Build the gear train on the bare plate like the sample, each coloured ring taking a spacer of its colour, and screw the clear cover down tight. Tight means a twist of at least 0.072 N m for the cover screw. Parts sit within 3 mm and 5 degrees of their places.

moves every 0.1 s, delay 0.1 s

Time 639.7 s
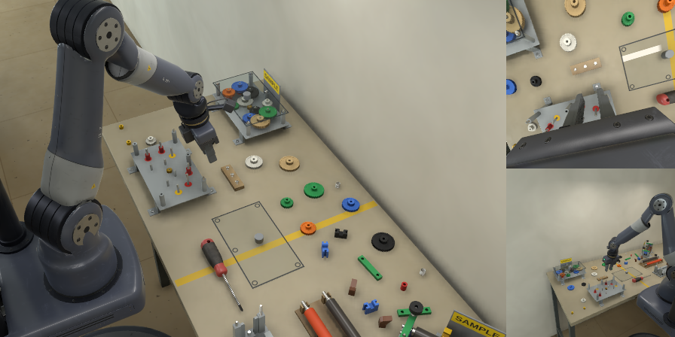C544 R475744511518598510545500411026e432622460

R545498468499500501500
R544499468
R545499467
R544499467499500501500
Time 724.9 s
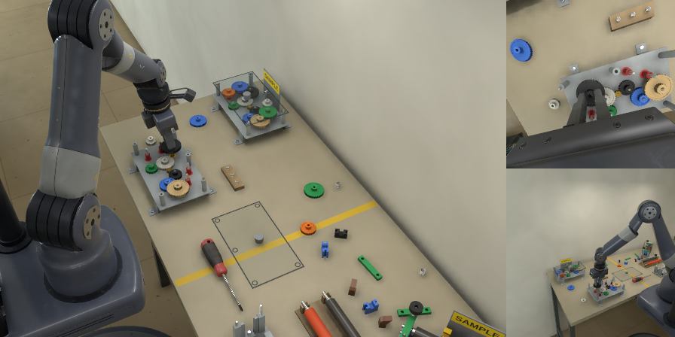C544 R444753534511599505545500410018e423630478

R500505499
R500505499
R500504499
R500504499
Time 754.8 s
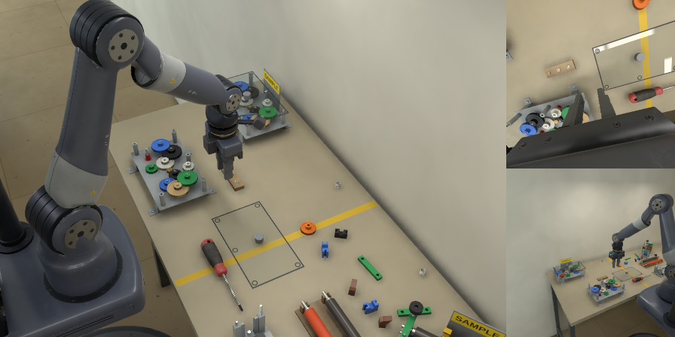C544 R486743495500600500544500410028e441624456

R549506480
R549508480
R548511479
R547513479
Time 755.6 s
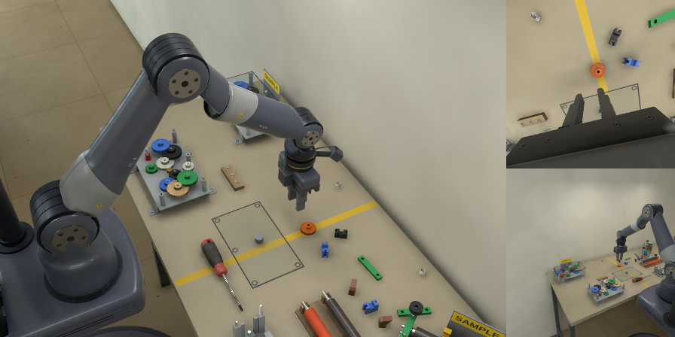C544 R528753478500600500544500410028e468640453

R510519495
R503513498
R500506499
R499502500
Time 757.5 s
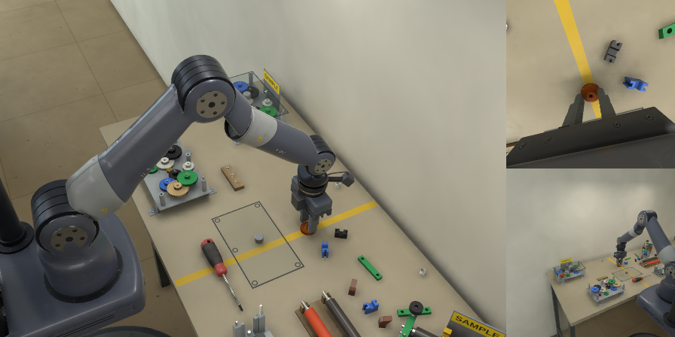C544 R534769476500600500544500410028e478650455

R500500500500500500472
hold
R499499499
hold
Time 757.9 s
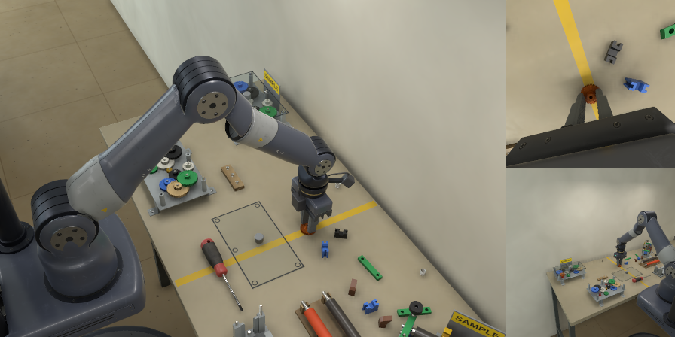C544 R534770476500600500544500410018e478651455

hold
hold
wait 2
R499490500
R498479500
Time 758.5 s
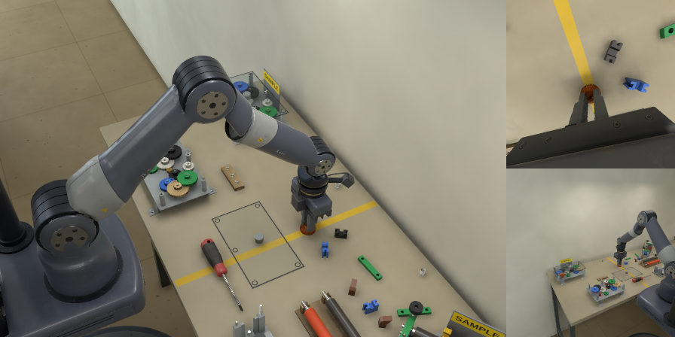C544 R534769475500600500544500410013e478650455

R492469503
R484464507
R474464513
R466468517
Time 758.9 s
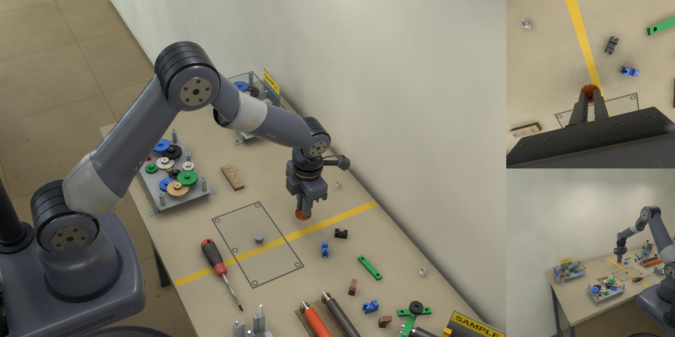C544 R529755478501600500544500410013e471642454

R461473520
R459478521
R457483521
R456486522
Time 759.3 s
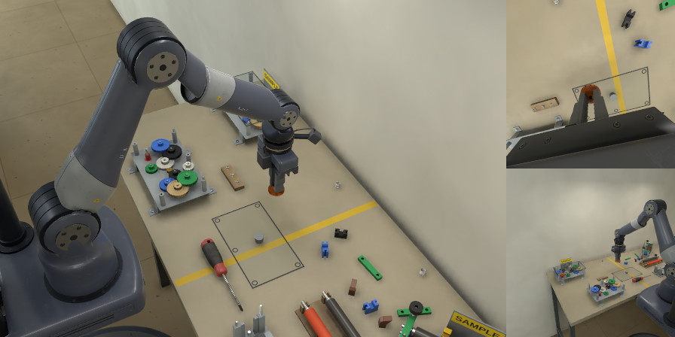C544 R512745487501600500544499410013e457632455

R455488523
R455490523
R455492522
R455493522
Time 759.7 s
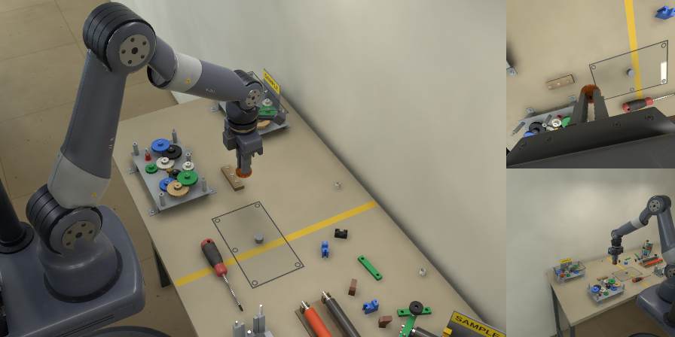C544 R492740498501600500544499410013e444626457

R455495523
R455496523
R455498523
R455499523
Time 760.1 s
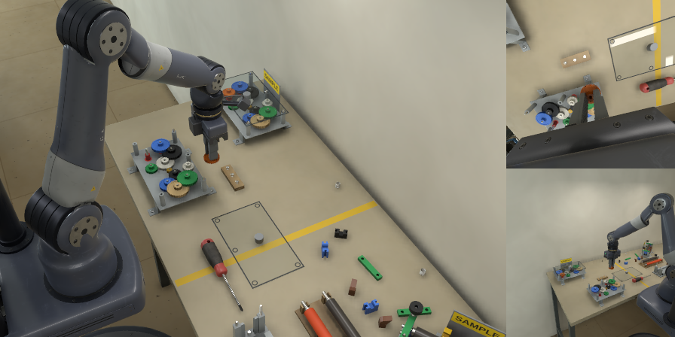C544 R472738508500600500544500410013e434622458

R455501523
R456502523
R456504523
R455506523
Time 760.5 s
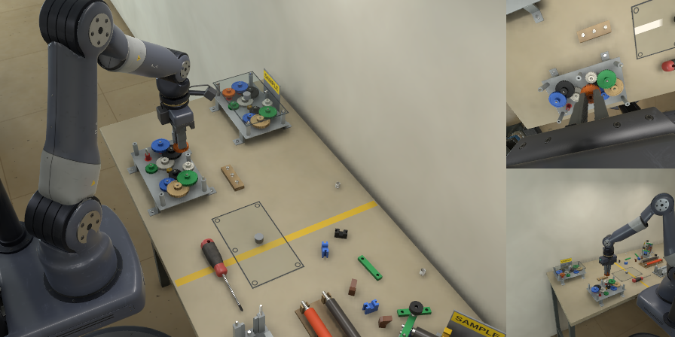C544 R452739519500600500544500410013e426622462

R456509522
R459512521
R467515517
R476518512
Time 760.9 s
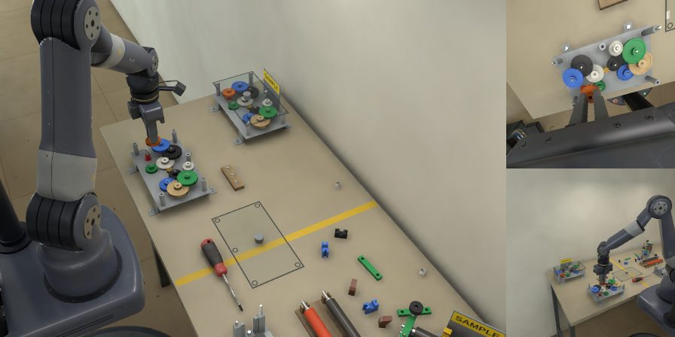C544 R433743529500600500544500410013e420624469

R488516506
R497512501
R500505499
hold
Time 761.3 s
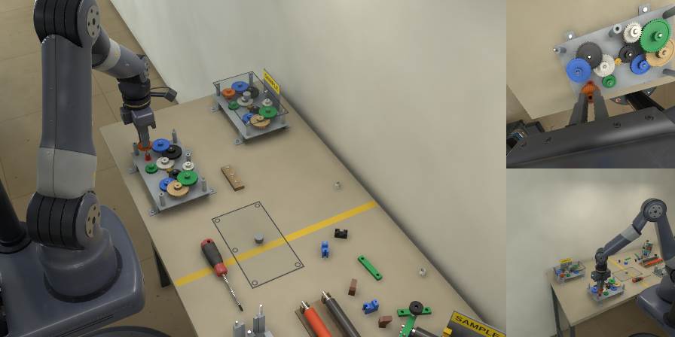C544 R428750531500600500544500410013e418627476

hold
hold
hold
R501500499
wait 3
R501500499
R501501499
R501503499
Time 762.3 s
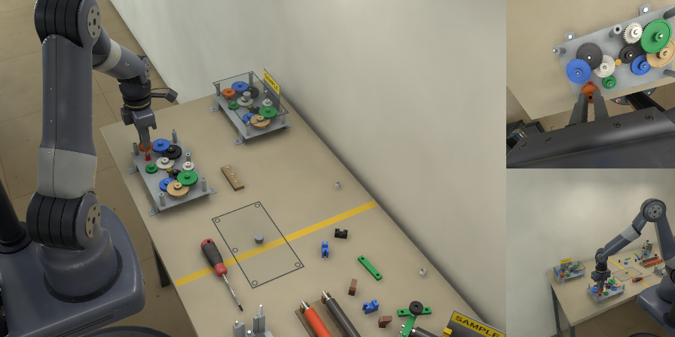C544 R429750531500600500544500410013e418628476

R500504499
R500504499
R500504499
R500505499
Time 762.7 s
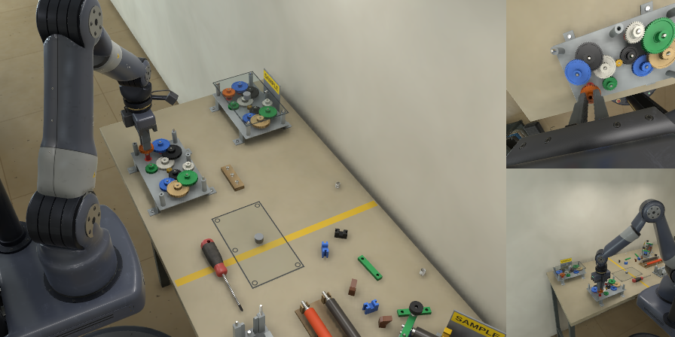C544 R429752531500600500544500410013e418629477

R500505499
R500505499
R500505499
R500505499
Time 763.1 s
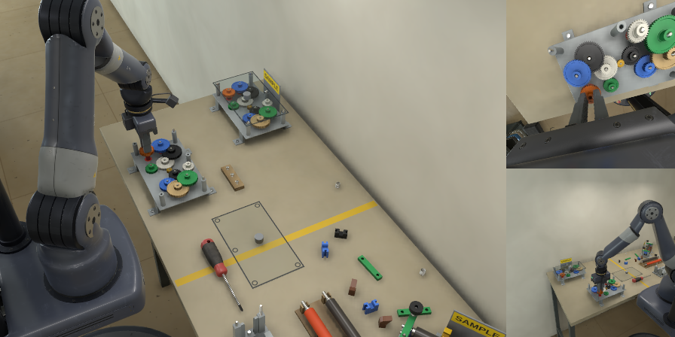C544 R429755531500600500544500410013e419630479

R500505499
R500503499
hold
hold
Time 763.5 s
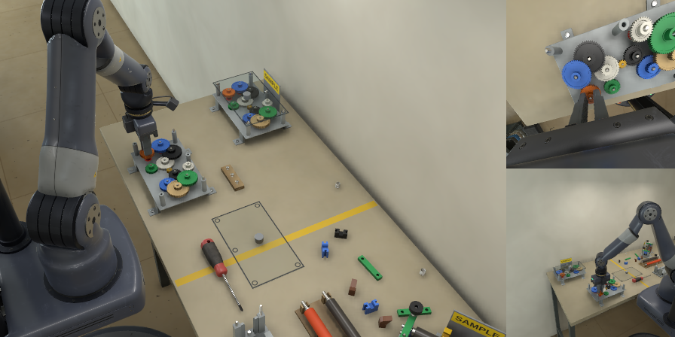C544 R429757531500600500544500410013e419631480

R500499499500500500510
hold
hold
hold
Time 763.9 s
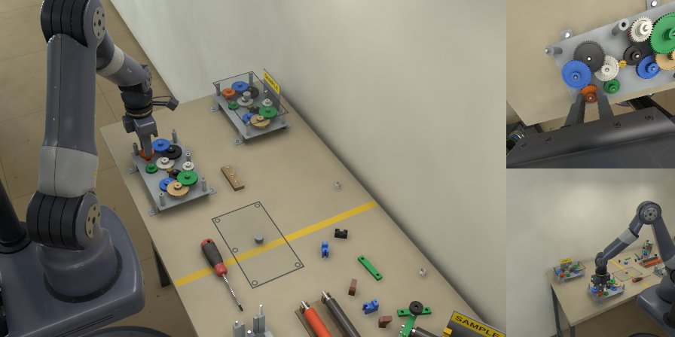C544 R429756531500600500544500410023e419631480

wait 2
R502490497500497500500
R505480494500494500500
R516477486500488500500
R527479476500482500513
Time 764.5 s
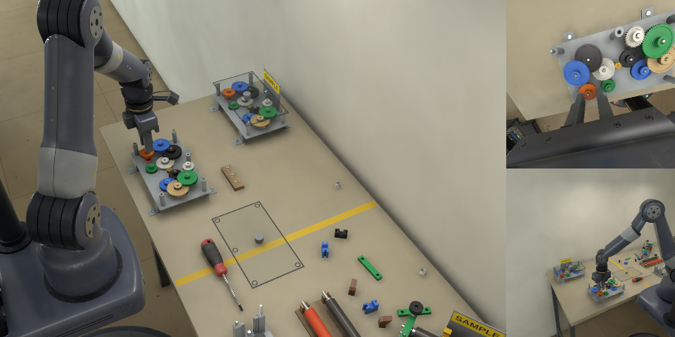C544 R430751529500600500550500414023e419628477

R535484469500479500500
R539489464500478500500
R541494464500478500500
R542496463500478500500
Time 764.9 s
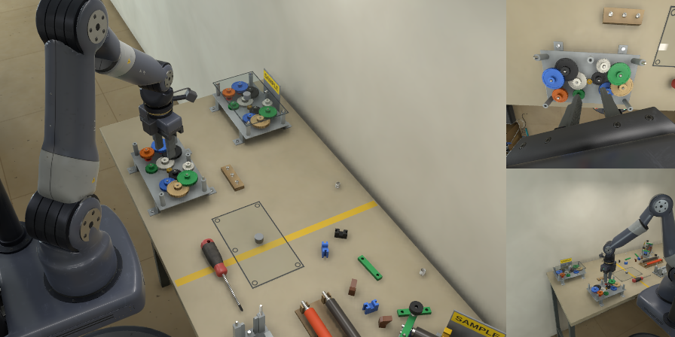C544 R446745516500600500575501434036e424623465

R541499463500479500500
R541501463500479500500
R542503464500478499500
R542504464500478499500
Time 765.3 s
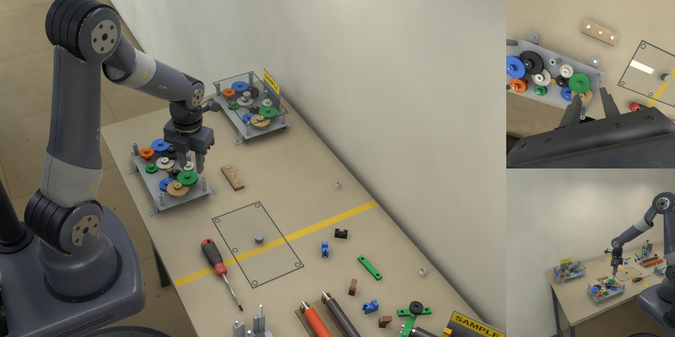C544 R464745500499600501592501461036e430621457

R542506463499478500500
R541508464499478500500
R541510464500478499500
R541513464500478499500
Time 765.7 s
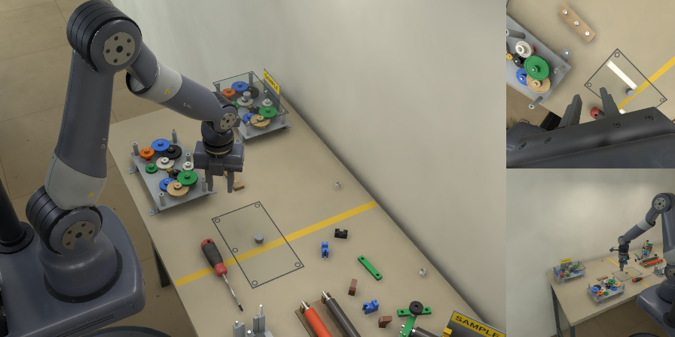C544 R483748484499600500600501494036e439622453

R540516466500479499500
R538520468500479500500
R530523474500478500500
R521524482500479499500
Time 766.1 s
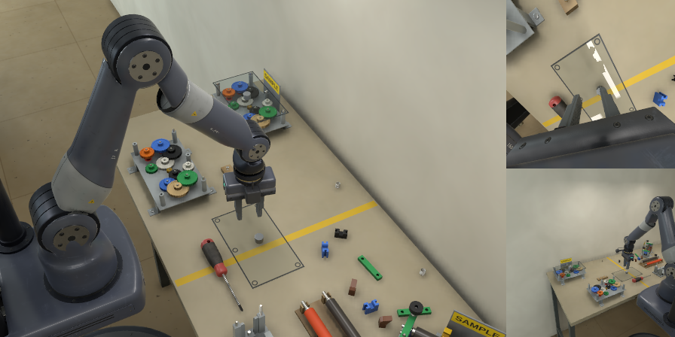C544 R499755470499600500596501526036e452627449

R511519491500486499500
R504513497500492499500
R500506499
hold
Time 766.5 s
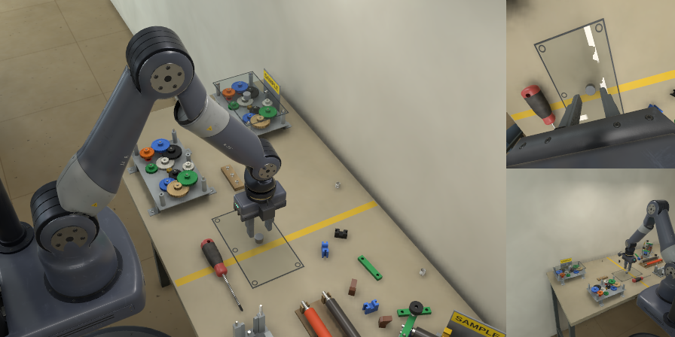C544 R504763466500600500590500544036e461633449

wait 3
R499500500
hold
R499500500
hold
hold
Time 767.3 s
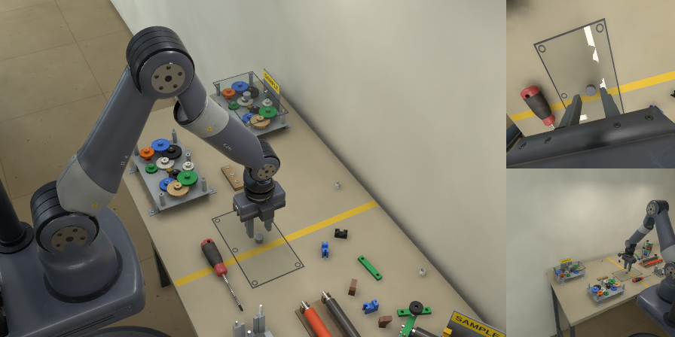C544 R503763466500600500590500544036e461633449

R500507500
R500514499
R500515499
R500513499
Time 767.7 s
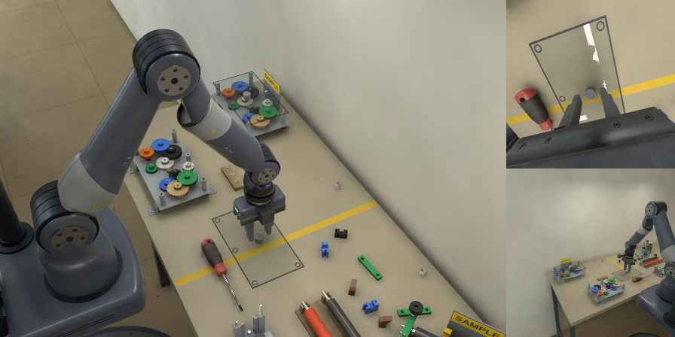C544 R503767466500600500590500544036e463635450

R500508500
R500504500
hold
hold
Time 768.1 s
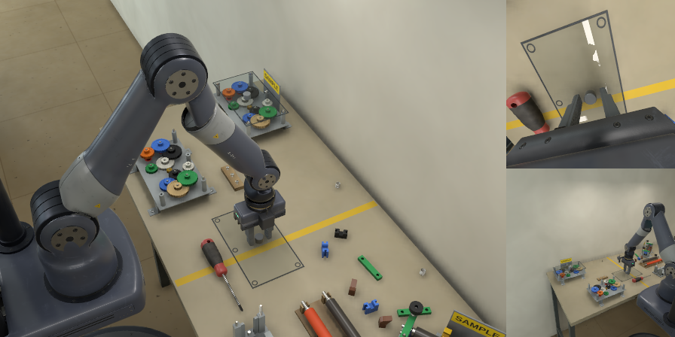C544 R504771466500600500590500544036e466637451

R499499499500500500464
hold
hold
hold
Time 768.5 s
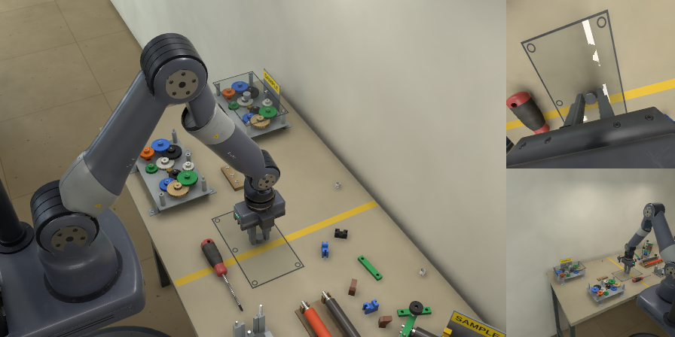C544 R503770466500600500590500544022e466637451

hold
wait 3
R500495500
R500489500
R499481500500502500500
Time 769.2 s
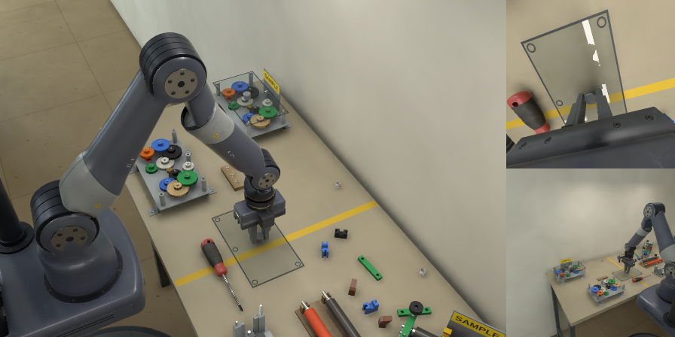C544 R504769466500600500590500544021e466637451

R498476500500506500500
R495474502500514500500
R493473505500523500500
R490475508499527500500
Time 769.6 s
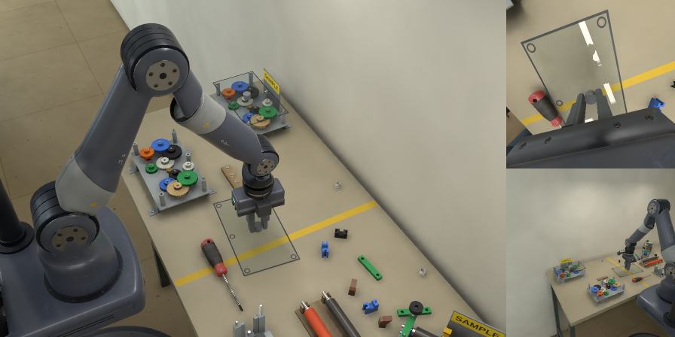C544 R502759467500600500596500529021e459631449

R486478510499527500500
R484480512500527500500
R483483513500527500500
R482485515500527500500
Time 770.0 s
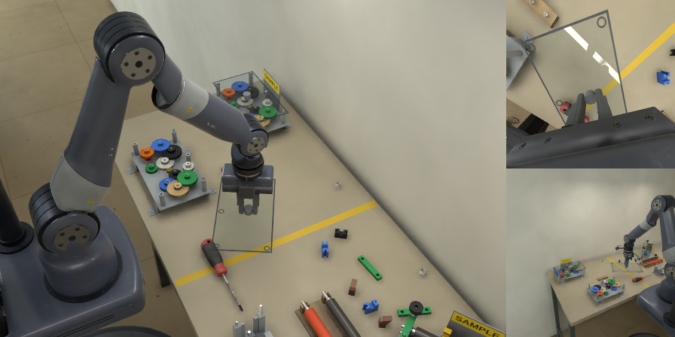C544 R496750472500600500599500488021e450626448

R480486516500527500500
R479488516500527500500
R480490516500527500500
R480491516501527500500
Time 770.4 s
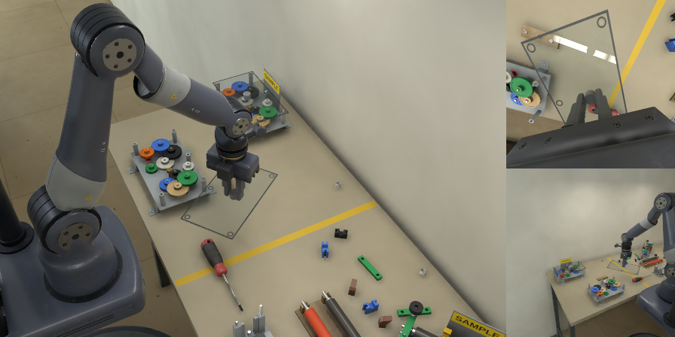C544 R488744480500600499586499449021e442622449

R479492517501527500500
R479493517500528500500
R479493517500527500500
R479494517500527500500
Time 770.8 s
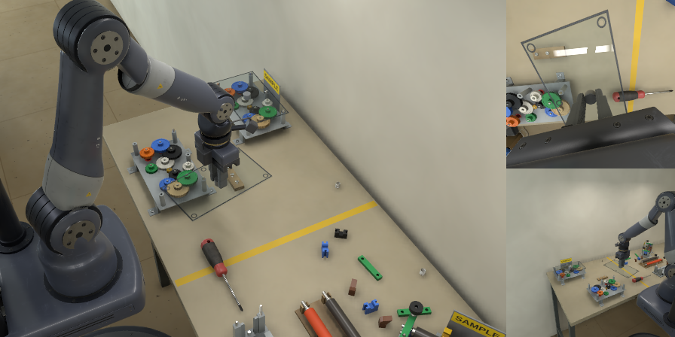C544 R478741488500600500558499418021e435620450

R478496517500527500500
R478497517500527500500
R479497517501527500500
R479497518501528500500
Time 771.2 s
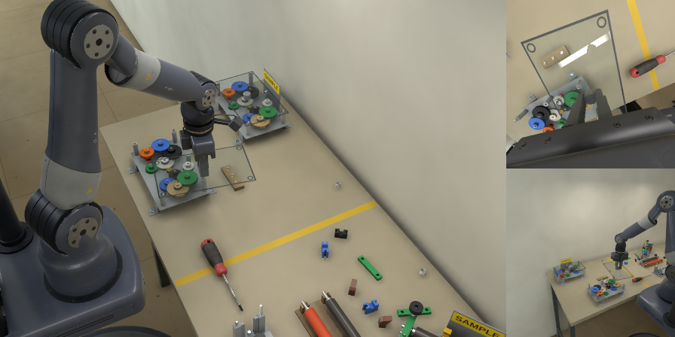C544 R469739495500600499520499402021e431619452

R479498518500528500500
R479499517500527500500
R479500517501527500500
R478501517501528500500
